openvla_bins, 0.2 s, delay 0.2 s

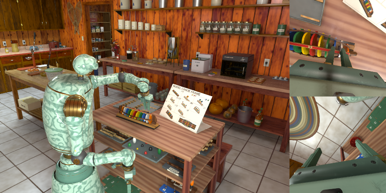R -101 541 1310, -1 94 34, -15 -33 93, 110. L 19 88 1627, 14 86 50, 80 19 -56, 20. Base. Camera 1569, 0 -94 -34

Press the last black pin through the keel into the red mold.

128 128 128 128 128 128 255 119 118 165 130 128 128 46 128 128 128
